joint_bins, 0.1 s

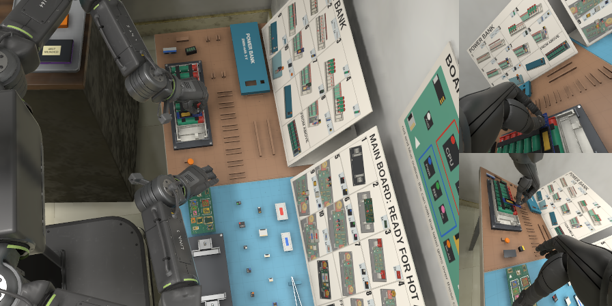R joints 83 29 -102 124 41 -63 68, 413 27 936, 0 0 -100, 76 65 0, 81, tips 13 -10 103, 18 89 104, 3 90 105, -10 90 102, -24 88 86. L joints 82 65 -105 132 30 -74 97, 456 231 928, 6 -4 -100, -96 -26 -5, 0, tips 13 -32 104, 14 -46 106, 5 -37 58, -8 -34 51, -18 -33 47. Torso joints 749. Base. Camera 417 -417 2140, 7 39 -92, 99 -16 1

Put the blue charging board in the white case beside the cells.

128 128 128 128 128 128 128 255 128 128 128 128 128 128 128 128 128 128 128 128 128 128 128 124 126 127 126 124 129 130 0 128 128 128 128 128 128 128 128 128 128 128 128 128 128 128 128 128 128 128
